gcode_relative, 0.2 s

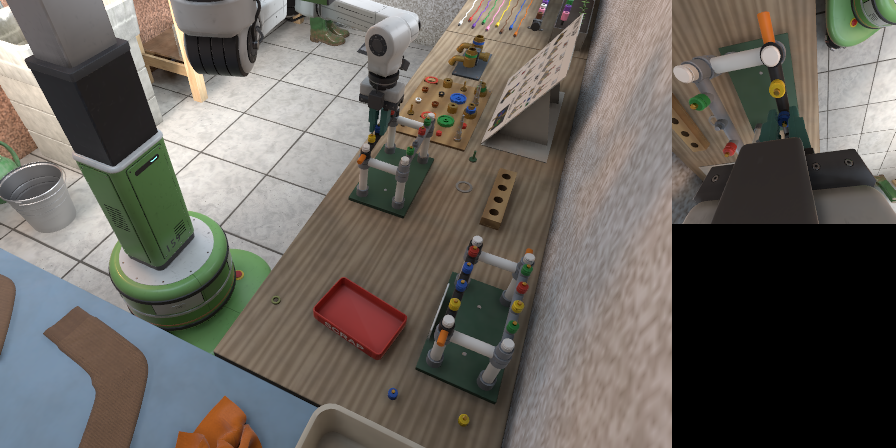R 558 259 175, 0 0 -100, -100 0 0, 17. Base. Camera 864 -631 837, -29 61 -74, 90 43 1

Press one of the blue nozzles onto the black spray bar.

G91 G1 X0.0 Y0.0 Z0.4 A0.0 B0.0 C0.0 S0.0
